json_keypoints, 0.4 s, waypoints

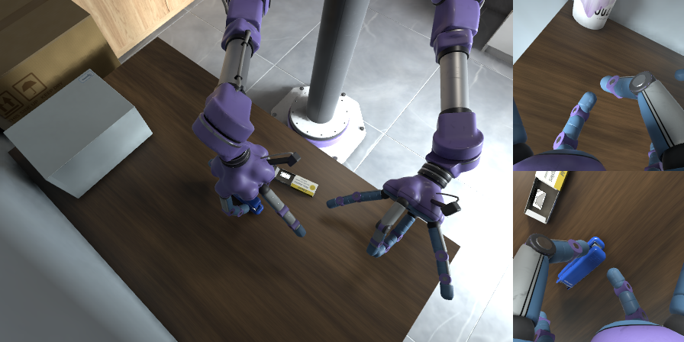R 726 -300 76, 13 14 -98, 75 -66 0, 44, tips 0 -32 179, 146 0 158, 0 32 179, -146 0 157. L 847 -29 91, 71 -58 -40, 4 -52 85, 16, tips 0 18 179, 146 0 157, 0 -18 179, -146 0 157. Camera 973 -255 783, -41 -5 -91, -2 100 -5
{"right": {"points": [710.5, -316.5, 193.9, 701.6, -278.5, 76.0, 749.6, -320.9, 76.1], "thumb": [0.0, -31.7, 178.9], "index": [145.8, 0.0, 157.7], "middle": [0.1, 32.0, 179.2], "ring": [-146.2, 0.0, 157.5]}, "left": {"points": [762.2, 40.8, 139.2, 847.8, -38.8, 106.6, 846.2, -20.1, 76.3], "thumb": [0.0, 17.7, 178.8], "index": [145.7, 0.0, 157.4], "middle": [0.0, -17.6, 179.0], "ring": [-145.8, 0.0, 157.1]}}

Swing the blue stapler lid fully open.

{"right": {"points": [710.6, -316.7, 172.5, 705.5, -282.1, 54.6, 745.9, -317.6, 54.7], "thumb": [0.0, -26.8, 178.9], "index": [145.8, 0.0, 156.7], "middle": [0.1, 26.4, 179.3], "ring": [-145.2, 0.0, 157.5]}, "left": {"points": [762.2, 40.5, 139.2, 847.8, -39.2, 107.0, 846.2, -20.2, 76.1], "thumb": [0.0, 18.0, 178.6], "index": [146.0, 0.0, 157.2], "middle": [0.0, -17.6, 178.5], "ring": [-146.6, -0.8, 156.6]}}
